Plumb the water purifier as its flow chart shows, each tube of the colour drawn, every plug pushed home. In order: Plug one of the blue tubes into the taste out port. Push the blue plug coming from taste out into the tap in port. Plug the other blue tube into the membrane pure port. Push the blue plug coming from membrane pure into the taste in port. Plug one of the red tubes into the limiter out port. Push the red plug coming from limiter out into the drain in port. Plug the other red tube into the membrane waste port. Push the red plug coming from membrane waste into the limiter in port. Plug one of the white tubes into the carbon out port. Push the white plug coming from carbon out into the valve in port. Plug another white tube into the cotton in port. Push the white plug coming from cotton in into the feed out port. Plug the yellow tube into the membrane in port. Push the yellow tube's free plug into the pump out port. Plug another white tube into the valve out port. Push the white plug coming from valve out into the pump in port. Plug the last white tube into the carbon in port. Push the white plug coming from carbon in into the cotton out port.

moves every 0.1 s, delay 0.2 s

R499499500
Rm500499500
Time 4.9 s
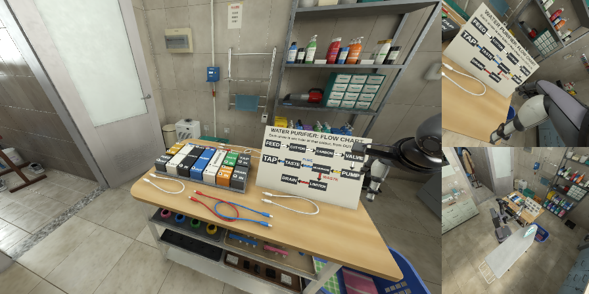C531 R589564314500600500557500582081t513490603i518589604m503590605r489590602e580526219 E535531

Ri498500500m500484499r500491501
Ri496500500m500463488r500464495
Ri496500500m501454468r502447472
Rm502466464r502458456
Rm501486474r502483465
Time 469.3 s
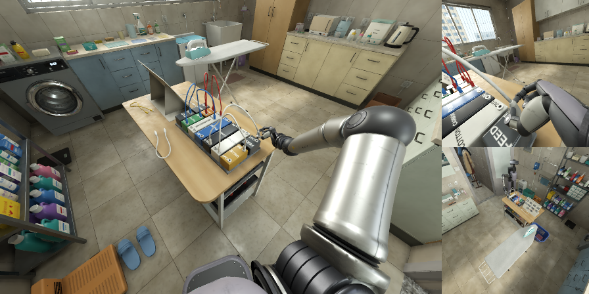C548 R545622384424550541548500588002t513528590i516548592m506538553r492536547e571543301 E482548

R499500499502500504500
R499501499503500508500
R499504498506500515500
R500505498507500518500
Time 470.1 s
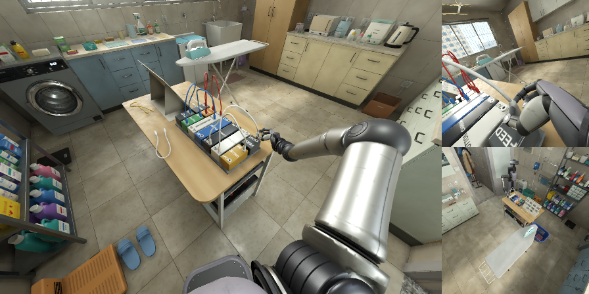C548 R544623384416531544548503588002t515528590i516548592m506538553r492536547e576552301 E482548

hold
hold
hold
R499502500498500498500
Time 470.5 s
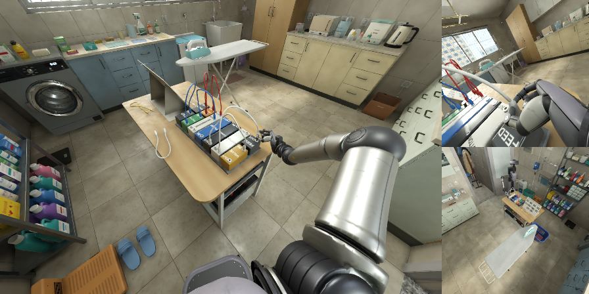C548 R544623384414523545547504588002t515528590i516548592m506538553r492536547e578555301 E482548

R499505500497500496500
R499507500497500496500
R499506499498500498500
R499505499
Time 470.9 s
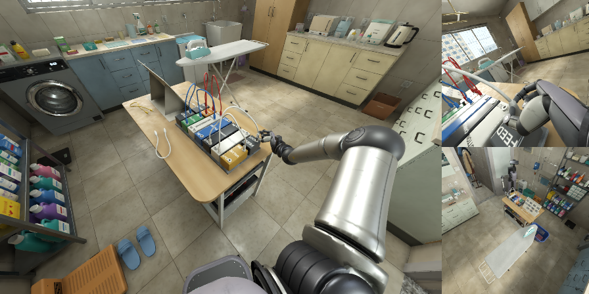C548 R544625384414526545547505588002t515528590i516548592m506538553r492536547e578555301 E482548

R499503500
R499502500
hold
hold
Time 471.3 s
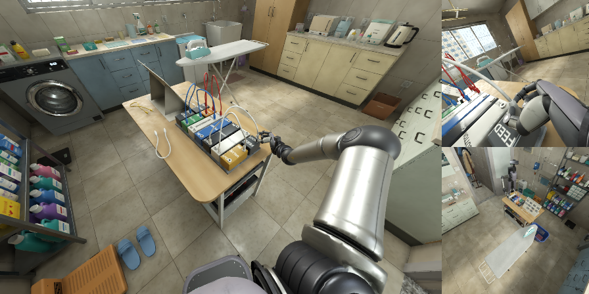C548 R544627384415527544547505588002t515528590i516548592m506538553r492536547e577555302 E482548

R500500498497500495500t503516492i503485490
R500500498494500489500t503513494i503487492
R500500498492500485500t502512495i502488493
R500500498492500485500t502511495i502489493
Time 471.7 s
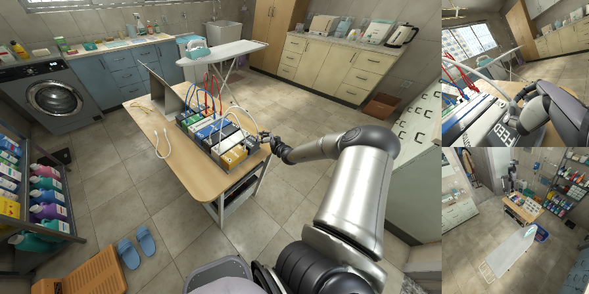C548 R544627384415530544547505588003t515528590i515548592m506538553r492536547e577555302 E482548

R500500498494500489500t502510496i502490494
hold
Rt502509496
Ri501491494
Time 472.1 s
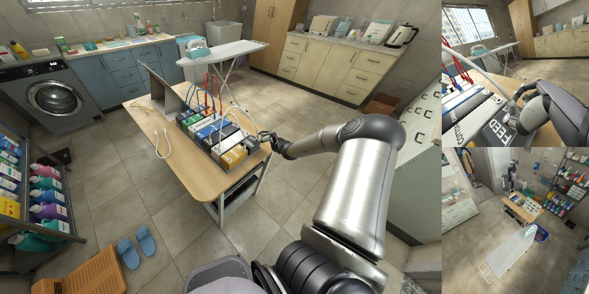C548 R545627384421546541548505587003t516527590i517548592m506538553r492536547e573549302 E482548

Ri502491495
Rt502511495i502489493
R500503498501500499500t503519489i504482487m500500501r500500501
R500504498503500498500t504525483i504477480
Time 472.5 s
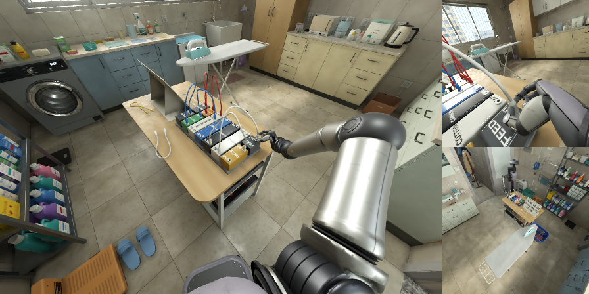C548 R545627384422547541548505587003t516527590i516548592m506538553r492536547e572548302 E482548

R500505499505500497500t503526482r499500500
R500507498505500497500
R501508496505500497500i506476480m500500499r500500499
R502508495504501498500
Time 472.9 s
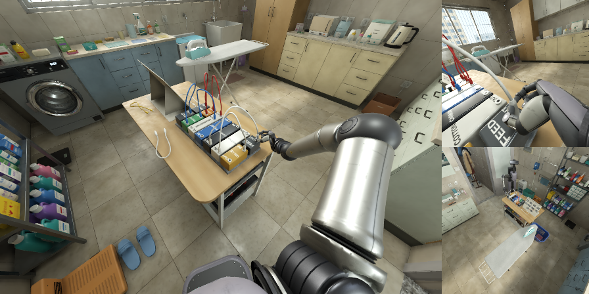C548 R545628384423547543548500588002t517528590i516548592m506538554r491536548e572549303 E482548

R502508495504501498500
R502509496503500498500
R500509497503500497500
R499509498502500497500
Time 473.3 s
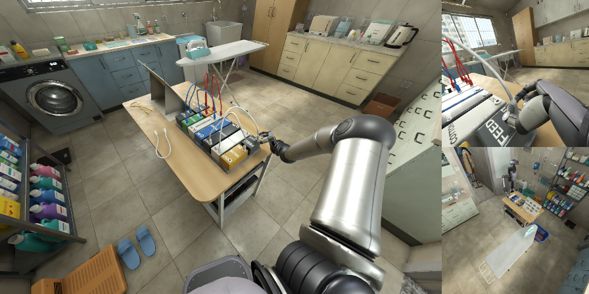C548 R545629384424546546549493587002t518529590i515549592m506538553r491536547e572550304 E482548

R498510497502500498500
R499511497502500498500
R499511497502500498500t499523484
R500512496502500498500t499524483
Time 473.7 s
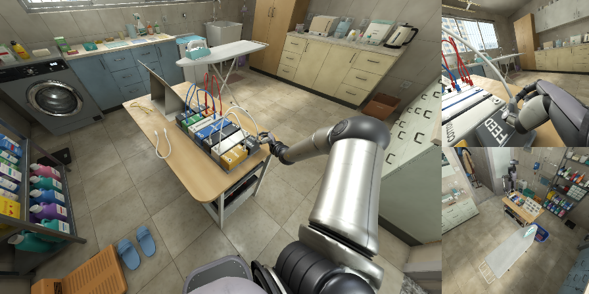C548 R545629385425546548548487587001t520530590i515549592m506538553r492536547e571552305 E482548

hold
R501512497500500499500
hold
R501511498499500499500
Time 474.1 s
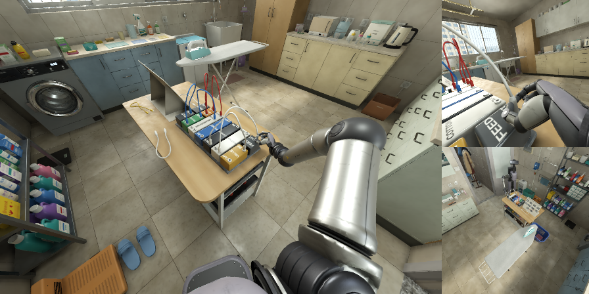C548 R545630385426545550548483586000t522531589i515549592m506538553r492536547e571553306 E482548

R501511497500501499500
R500511497501501498500
R500511496502501498500
R500510496502500498500
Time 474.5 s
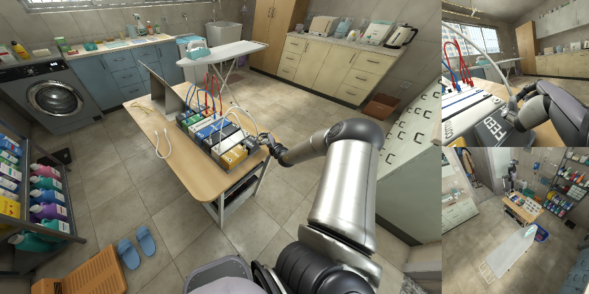C548 R545630385427545551548481586000t522531589i515549592m506538553r492536547e571554306 E482548

hold
R500507497
hold
hold
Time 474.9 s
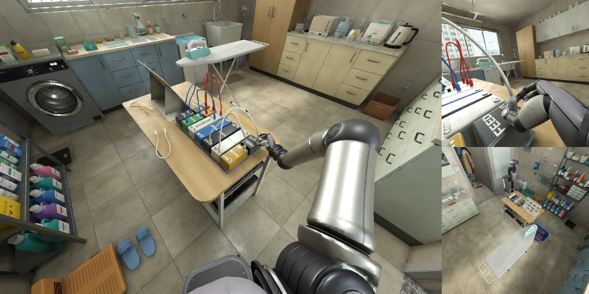C548 R545631384428545552547477585000t522532589i515550592m506538553r492536547e570555306 E482548

R499502498499500500500
R499498500500500500500t498517488i505479485
R499497500t499506497i502492496
Rt500499500i500501500
Rt500499500i499502500
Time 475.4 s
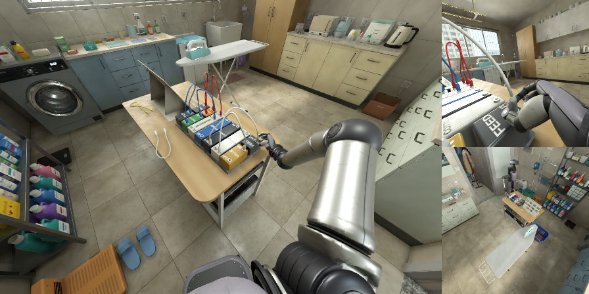C548 R545631384428545552547477585000t522531589i515549592m506538553r492536547e570554306 E482548

Rt500498500i499503500
Rt500497500i499503500
Rt497493502i500506499m500499504r500499504
Rt495494501i500504499m500498506r500498505
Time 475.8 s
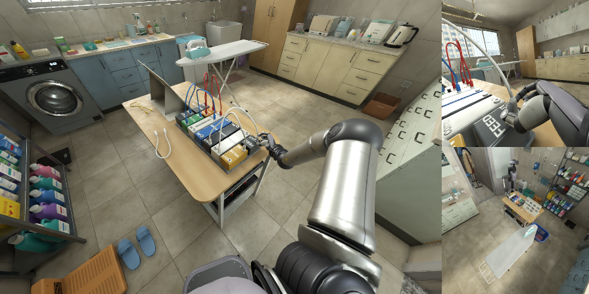C548 R545631384428545552547477585004t522528590i515553593m506538553r492536547e570554305 E482548

R499499499t494496500i500502499m500499507r500498506
Rm500500505r500499504
R500499499t497498500i499501500m500501503r500500503
R504496497i500501500m500501502
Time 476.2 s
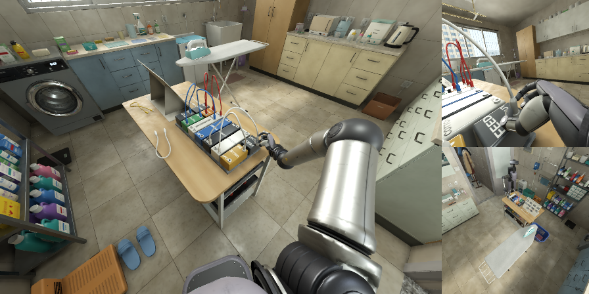C548 R545631384428545552547477585012t516522590i514557592m506536559r492534553e570554305 E482548

R509493494r500500501
R517489489
R523486486
R522486486
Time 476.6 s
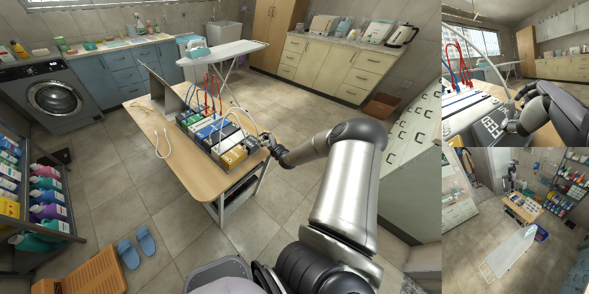C548 R547629383428545552547477585014t514521591i514558592m506537562r492534555e571553305 E482548

R517489489
R509494493
R504497497
hold
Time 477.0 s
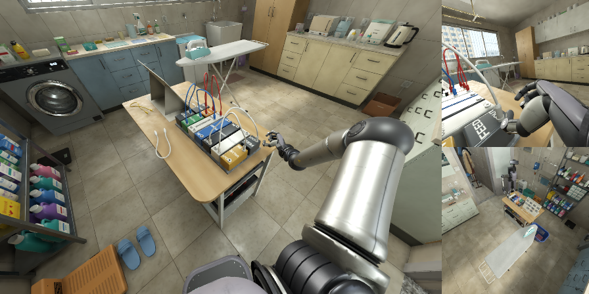C548 R554625379428545552547477585014t514521591i514558592m506537562r492534555e575549300 E482548

hold
hold
B501498500
B502493500
B504487500
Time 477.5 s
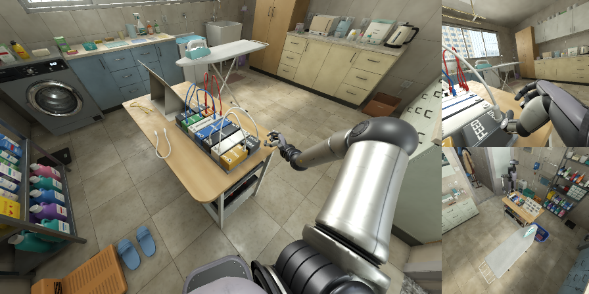C548 R554625378428545552547477585014t514521591i514558592m506537562r492534555e576549299 E482548

B506481500
B509476500
B510471499
B512467499
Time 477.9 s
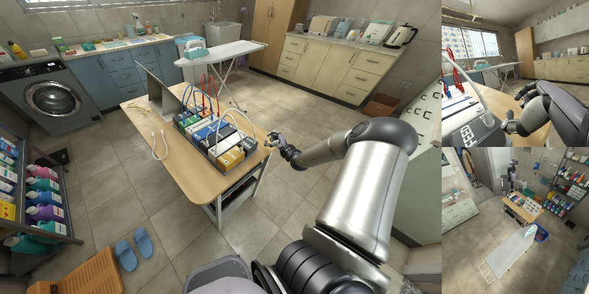C548 R555625378428545553547477585014t514521591i514558592m506537562r492534555e575549299 E482548

B513462499
B515457500
B516452500
B518448499
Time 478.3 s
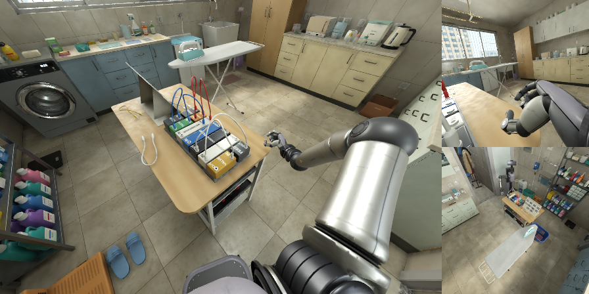C548 R555625378428545553547477585014t514521591i514558592m506537562r492534555e575549298 E482548

B519445499
B521441499
B522438499
B523435499
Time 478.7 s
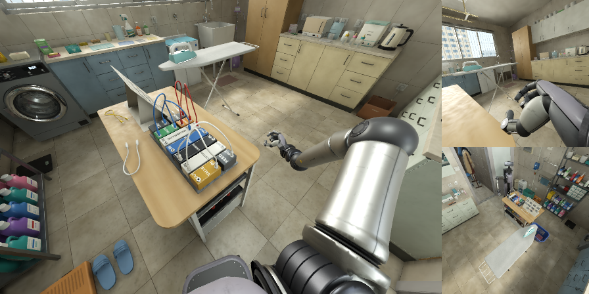C548 R555625378428545552547477585014t514521591i514558592m506537562r492534555e574549298 E482548

B523433499
B524430499
B525428499
B525427499
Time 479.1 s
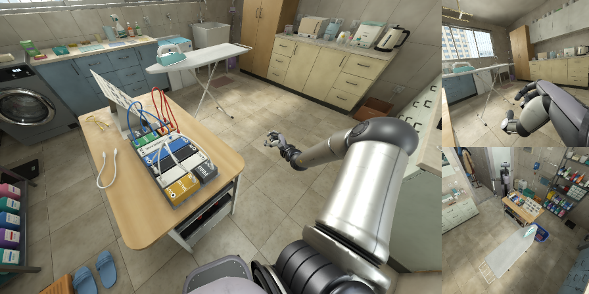C548 R555625378428545552547477585014t514521591i514558592m506537562r492534555e573549297 E482548

B525426499
B526426499
B526425499
B526426499
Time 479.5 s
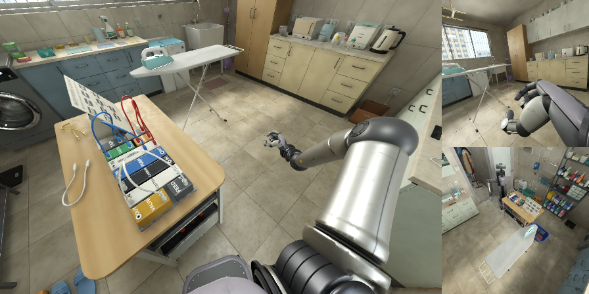C548 R555625378428545552547477585014t514521591i514558592m506537562r492534555e573549297 E482548

B525426499
B525427499
B525428499
B524430499
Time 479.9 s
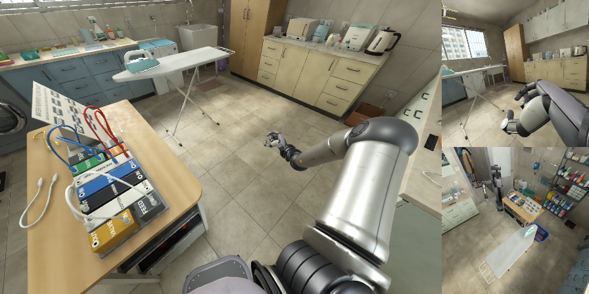C548 R554625378428545552547477585014t514521591i514558592m506537562r492534555e573549297 E482548

B523433499
B522435499
B522438499
B521441499
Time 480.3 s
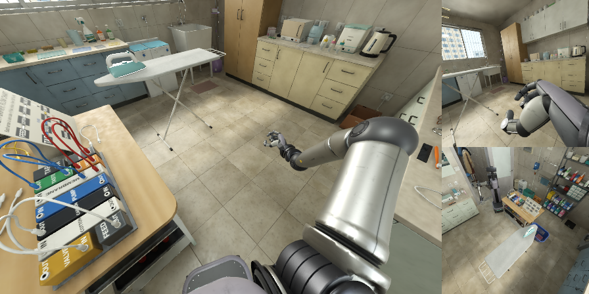C548 R554625378428545552547477585014t514521591i514558592m506537562r492534555e573549297 E482548

B519445500
B518449500
B516453499
B515457499
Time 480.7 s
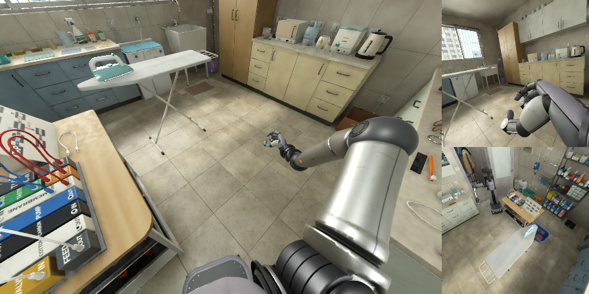C548 R554625378428545552547477585014t514521591i514558592m506537562r492534555e574548297 E482548

B513462500
B512467500
B510472499
B508477499
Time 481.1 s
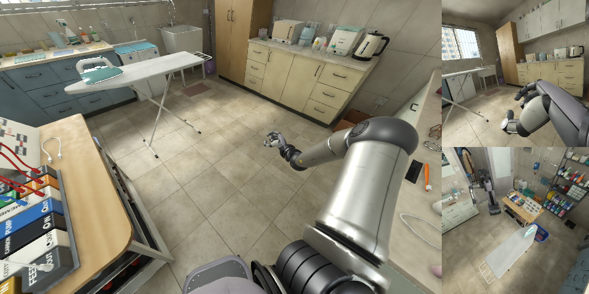C548 R554625378428545552547477585014t514521591i514558592m506537562r492534555e574548298 E482548

B506482500
B504487500
B502493500
B502497500
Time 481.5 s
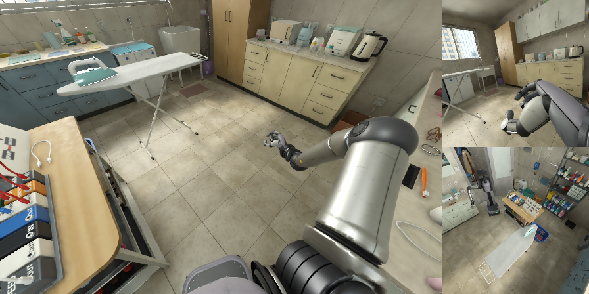C548 R554625378428545552547477585014t514521591i514558592m506537562r492534555e575548299 E482548

B504498500
B508496499
B513492498
B518489497
